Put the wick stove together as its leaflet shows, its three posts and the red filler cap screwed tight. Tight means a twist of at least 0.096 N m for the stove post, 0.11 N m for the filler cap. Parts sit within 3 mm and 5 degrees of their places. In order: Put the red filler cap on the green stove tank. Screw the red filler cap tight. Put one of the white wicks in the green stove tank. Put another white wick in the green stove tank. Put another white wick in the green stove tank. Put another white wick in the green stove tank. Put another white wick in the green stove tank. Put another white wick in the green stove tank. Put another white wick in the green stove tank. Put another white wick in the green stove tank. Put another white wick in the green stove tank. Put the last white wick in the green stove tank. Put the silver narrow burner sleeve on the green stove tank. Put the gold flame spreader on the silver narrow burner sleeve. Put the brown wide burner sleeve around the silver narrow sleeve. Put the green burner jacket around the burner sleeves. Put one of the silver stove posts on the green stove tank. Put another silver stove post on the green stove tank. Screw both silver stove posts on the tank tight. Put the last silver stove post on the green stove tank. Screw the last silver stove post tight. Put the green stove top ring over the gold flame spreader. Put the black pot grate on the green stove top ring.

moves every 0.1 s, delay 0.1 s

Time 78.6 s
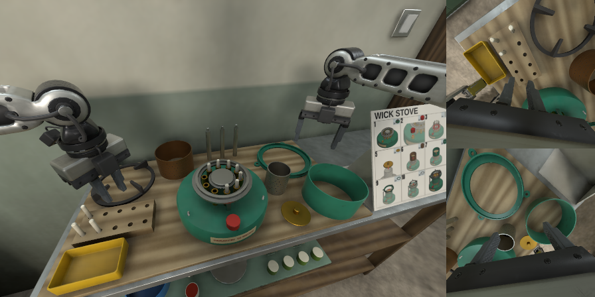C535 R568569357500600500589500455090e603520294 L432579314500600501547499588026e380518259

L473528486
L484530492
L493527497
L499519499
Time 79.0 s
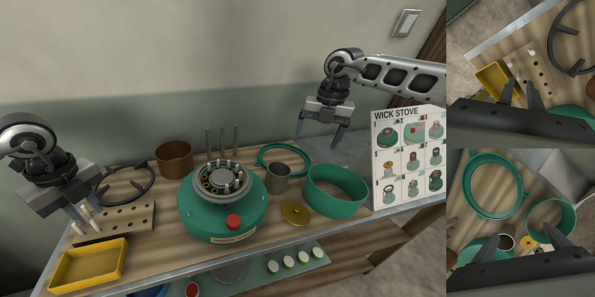C535 R568569357500600500589500455090e603520294 L421591308500600500547500588026e376524253

hold
hold
hold
L500500500
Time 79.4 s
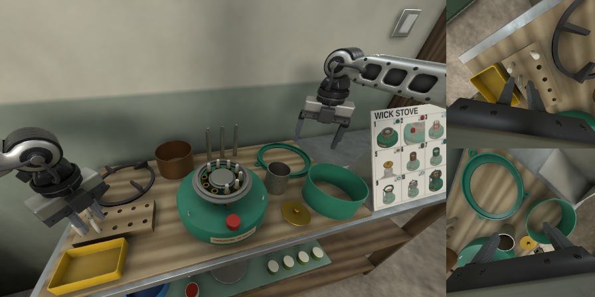C535 R568569357500600500589500455090e603520294 L422594308500600500547500588026e376525254

L500500500500500500481
hold
hold
hold
L500498500
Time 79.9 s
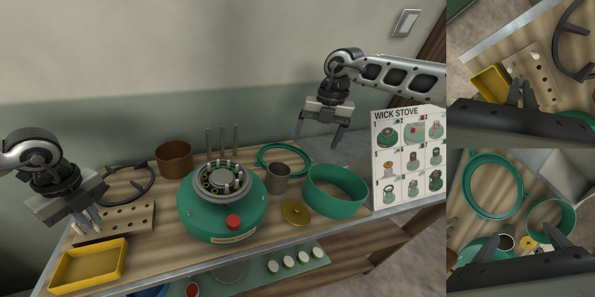C535 R568569357500600500589500455090e603520294 L422594308500600500547500588009e376525254

L500486500500500500497e500493498
L501473500e500487496
L506461501
L513455503
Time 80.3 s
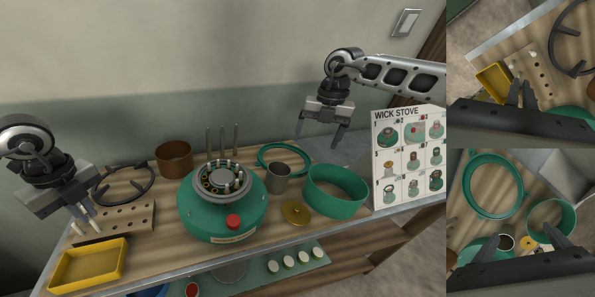C535 R568569357500600500589500455090e603520294 L423583309500600501547499588009e377520253

L527459506
L540469509
L548478511e526480533
L551483511e530481534
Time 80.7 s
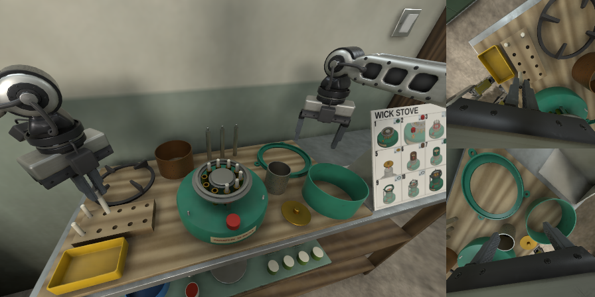C535 R568569357500600500589500455090e603520294 L438569312500600500547500588009e385512263

L552487511e533485534
L553491512e536488533
L554493512e539490531
L554495511e541492528
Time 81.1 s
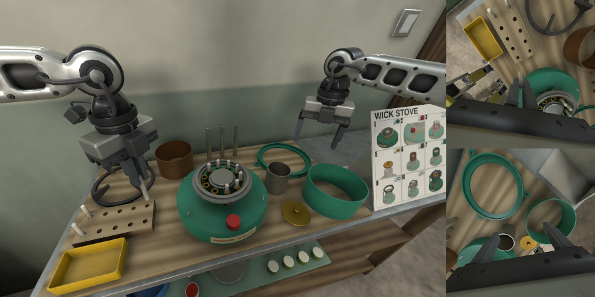C535 R568569357500600500589500455090e603520294 L461565317500600500547500588009e400507277

L553496511e543494525
L553497512
L552498512
L548500510
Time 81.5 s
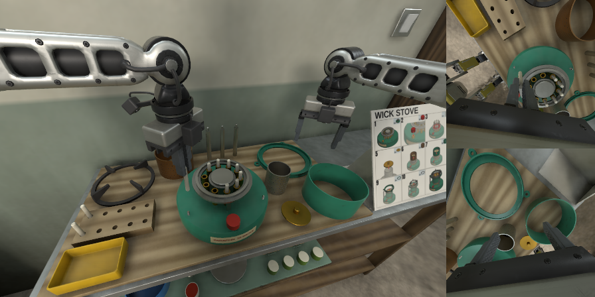C535 R568569357500600500589500455090e603520294 L484563321500600500547500588009e420505288

L535502507
L520504505
L508504503
hold
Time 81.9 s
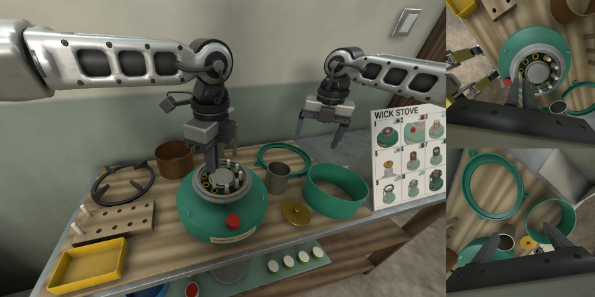C535 R568569357500600500589500455090e603520294 L494564324500600500547500588009e430506291

hold
hold
hold
L499506500
L499512501
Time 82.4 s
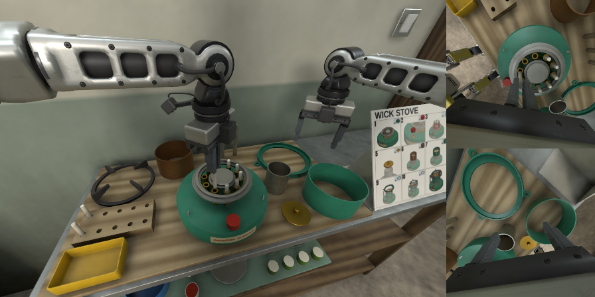C535 R568569357500600500589500455090e603520294 L494565324500600500547500588009e430507291

L500515501
L500516500
L500520500
L500523500
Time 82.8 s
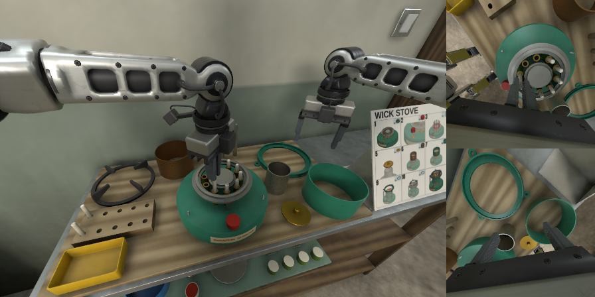C535 R568569357500600500589500455090e603520294 L494573324500600500547500588009e430510292

L500522500
L501519500
L500511500e501502501
hold
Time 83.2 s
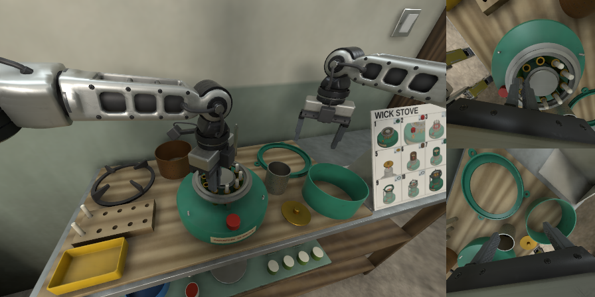C535 R568569357500600500589500455090e603520294 L494580324500600500547500588009e430513293

hold
hold
L500501500500500500508
hold
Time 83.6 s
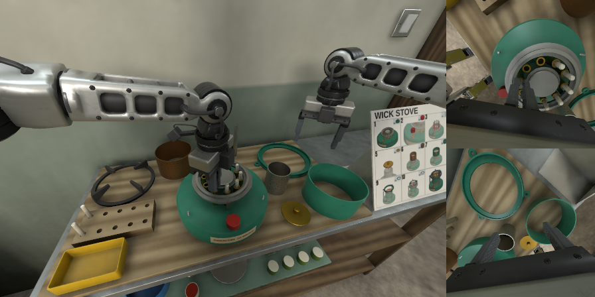C535 R568569357500600500589500455090e603520294 L494580324500600500547500588017e430513293

hold
hold
L500498500
L500488500
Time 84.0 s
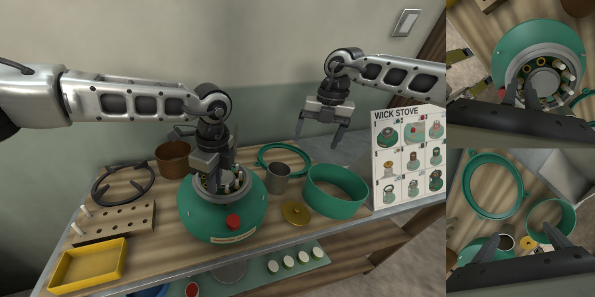C535 R568569357500600500589500455090e603520294 L494580324500600500547500588017e430513293

L498479500
L488481500500501500500
L474489499500502500500
L459495497500503500500
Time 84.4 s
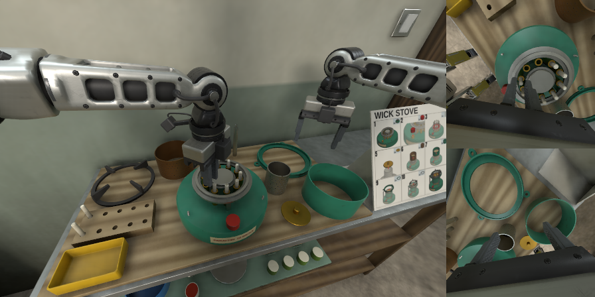C535 R568569357500600500589500455090e603520294 L489573324500600500548500588017e425510291

L449498496500503500509
L444500496500504500500
L443501496500504500500e457501476
L443503496499504500500
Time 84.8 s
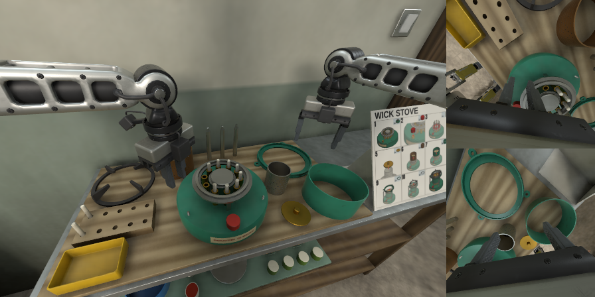C535 R568569357500600500589500455090e603520294 L466573322501600501553499585026e405510282

L444504496499504500500
L444505496500504501500
L444506496500504501500
L445508496500504501500e472508471
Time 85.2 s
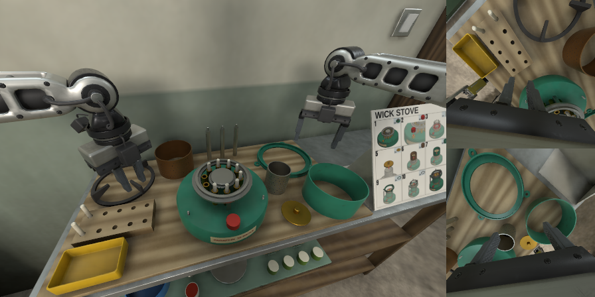C535 R568569357500600500589500455090e603520294 L441575320501600501558499581026e389514270

L445510496499504500500e475509471
L445513496500504500500e478511472
L447518496500503501500
L458524497500503501500
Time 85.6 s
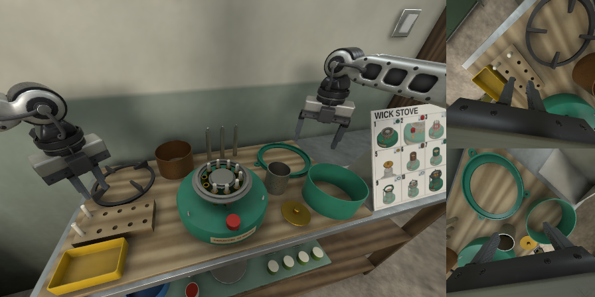C535 R568569357500600500589500455090e603520294 L418581319500600500563499578026e379519258

L470529499
L485529499
L495525500500500500500
L500515500
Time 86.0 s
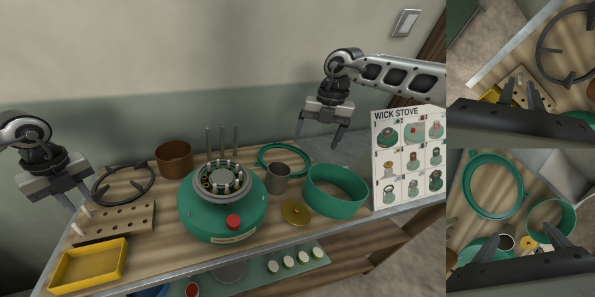C535 R568569357500600500589500455090e603520294 L410593318500600500564500577026e377525255

hold
hold
hold
L500500500500500500481
hold
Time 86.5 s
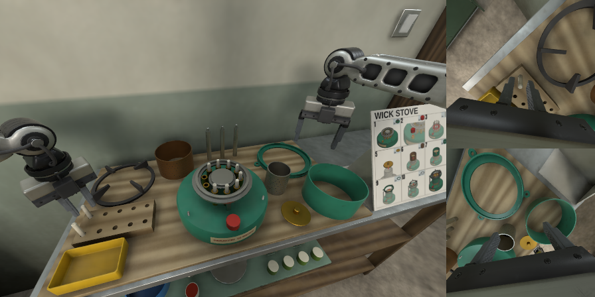C535 R568569357500600500589500455090e603520294 L410594318500600500564500577025e377525255

hold
hold
L500497500
L500485500500500500497
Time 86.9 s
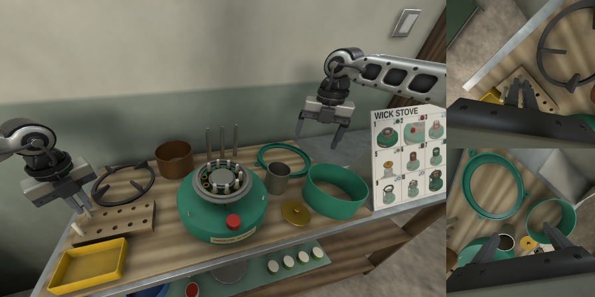C535 R568569357500600500589500455090e603520294 L410594318500600500564500577009e377525255

L501471501
L507460502e503482500
L516455504e507480506
L531460507e513482517
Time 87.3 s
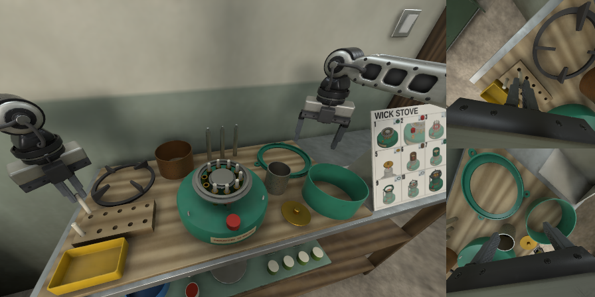C535 R568569357500600500589500455090e603520294 L413578319500600501564499577009e378518256

L543469510e519482525
L550478512
L553484513
L555488513
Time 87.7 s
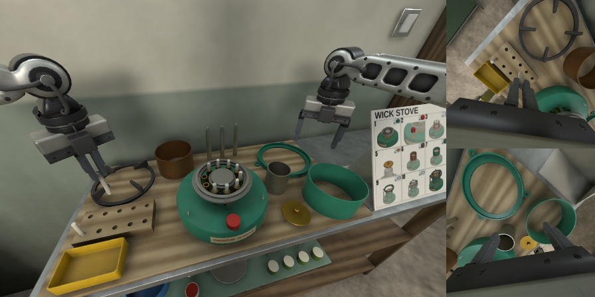C535 R568569357500600500589500455090e603520294 L433567324500600500564500577009e388512268

L555491513
L555494513
L556495513e540491528
L556496513
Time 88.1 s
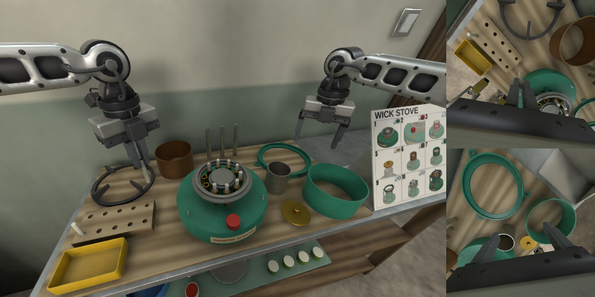C535 R568569357500600500589500455090e603520294 L458564329500600500564500577009e404508281

L555497514
L554499513
L551500512
L537502509
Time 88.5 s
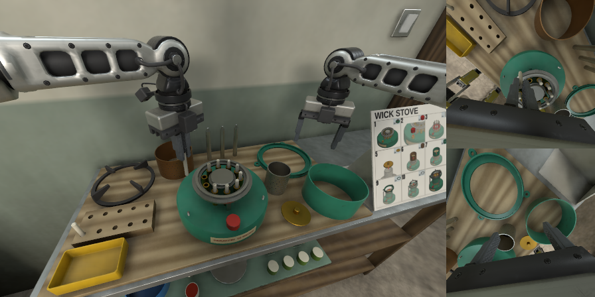C535 R568569357500600500589500455090e603520294 L481563335500600500564500577009e424508290

L521504505
L508503503
hold
hold
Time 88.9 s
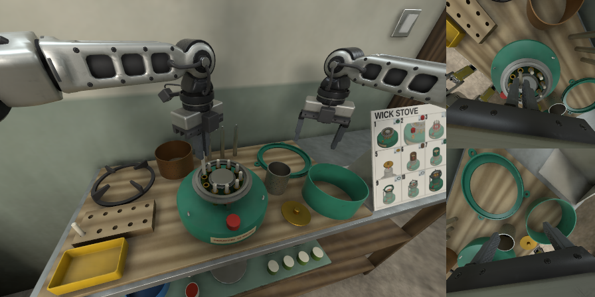C535 R568569357500600500589500455090e603520294 L487565336500600500564500577009e430509292

hold
L499506500
L499513501
L500516501
L500516500
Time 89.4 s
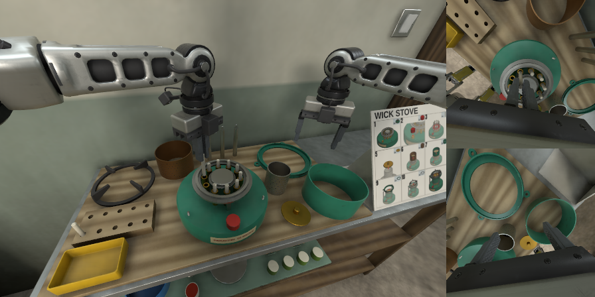C535 R568569357500600500589500455090e603520294 L486568336500600500564500577009e429511292

L500520500
L500523500
L500523500e501507502
L500518500
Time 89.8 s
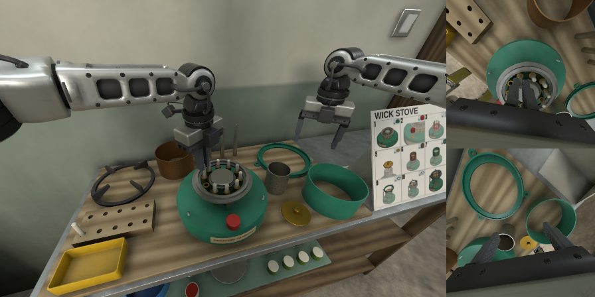C535 R568569357500600500589500455090e603520294 L486577336500600500564500577009e429515293

L500510500
hold
hold
hold
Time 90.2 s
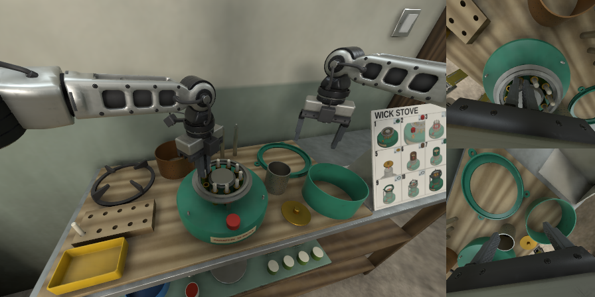C535 R568569357500600500589500455090e603520294 L486580336500600500564500577009e429515294

L500501500500500500508
hold
hold
hold
L500494500
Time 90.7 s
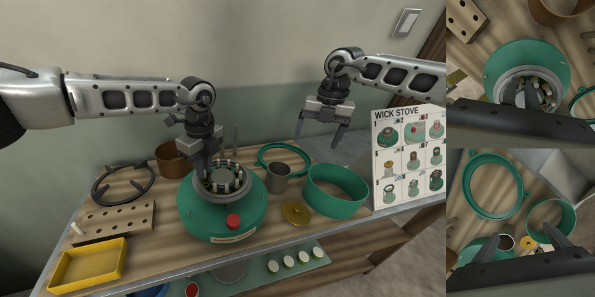C535 R568569357500600500589500455090e603520294 L486580336500600500564500577017e429515293

L500483500
L495479498
L486484494
L473491489
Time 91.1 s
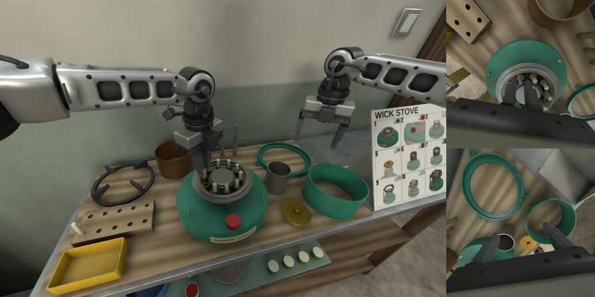C535 R568569357500600500589500455090e603520294 L485574336500600500564500577017e426512292

L460496484
L452499481500500500509
L450501479
L450502479
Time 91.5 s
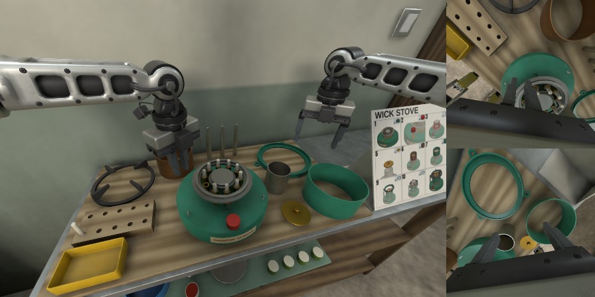C535 R568569357500600500589500455090e603520294 L467573329501600501564499577026e407511284

L450503479e459500470
L449505479e462501468
L450506479
L450507479
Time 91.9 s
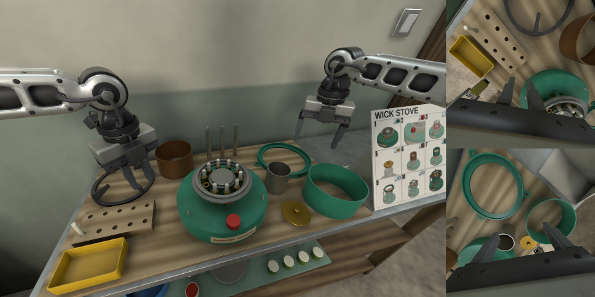C535 R568569357500600500589500455090e603520294 L446574320501600501564499577026e390513270

L451509479
L451512480
L452516480
L459521483
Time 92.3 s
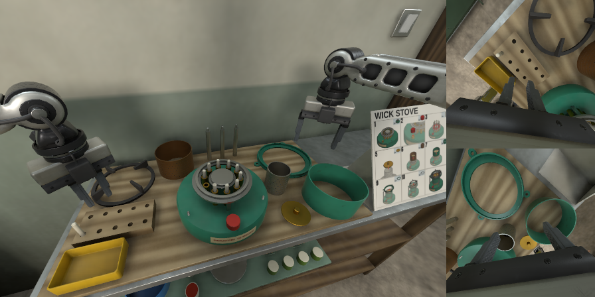C535 R568569357500600500589500455090e603520294 L424579311501600501564499577026e377519253

L469528487
L482530492e495509489
L492527497
L498519500
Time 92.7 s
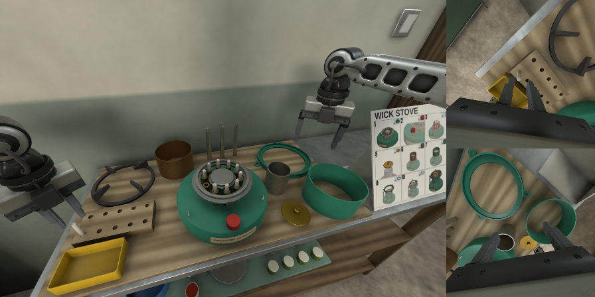C535 R568569357500600500589500455090e603520294 L413590306501600500564500577026e374524247

L500509500
hold
hold
hold
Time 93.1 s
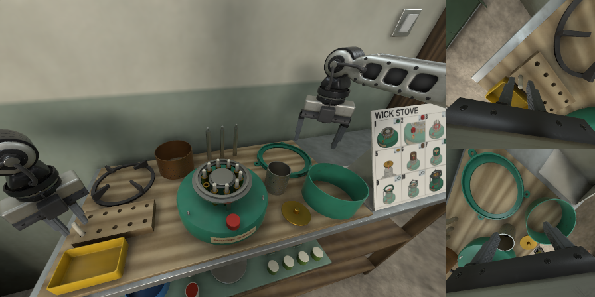C535 R568569357500600500589500455090e603520294 L413594306500600500564500577026e374524247

L500500501500500500481
hold
L500500500
hold
R499501499 L500498500500500500497
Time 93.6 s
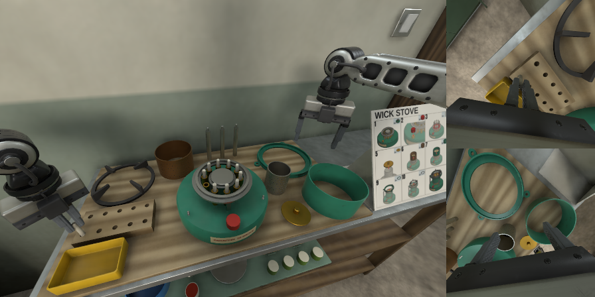C535 R568569357500600500589500455090e603520294 L413594306500600500564500577009e374524247

R491505497 L500486500
R482510495 L501471500
R471516492e494500505 L507459502
R464520490 L516455505
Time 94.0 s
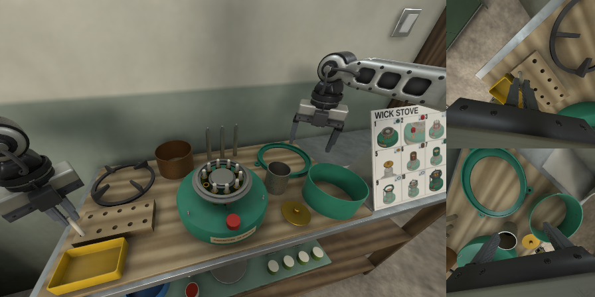C535 R561573355500600500589500455090e602521296 L414583307500600500564499577009e374521246

R462521489 L530460509
R464521489 L542469513e519477531
R472516492 L550478515e525477537
R481510494 L553484516e529481539
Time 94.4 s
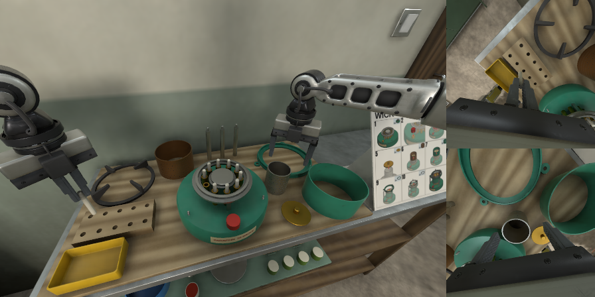C535 R546581351500600500589500455090e597522300 L430569311500600500564500577009e382512258

R491505497 L554489516e532485538
R497502499 L554491517e535487536
L554493517e538490535
L555495516e541492533
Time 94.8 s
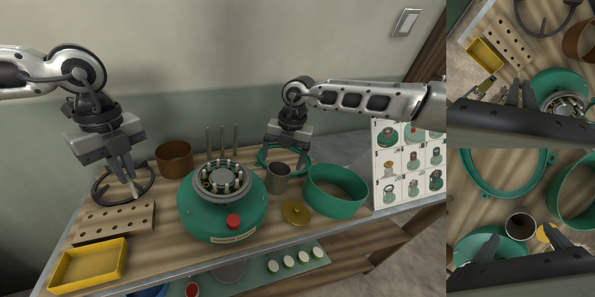C535 R544583350500600500589500455090e596523301 L454564319500600500564500577009e397507274

L555497516e544494530
L554497517
L553498516
L550500515
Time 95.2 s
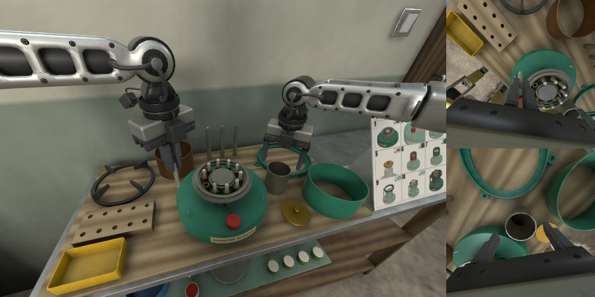C535 R544583350500600500589500455090e596523300 L477563325500600500564500577009e417505286

L537502511
L521504507
L507503504
hold
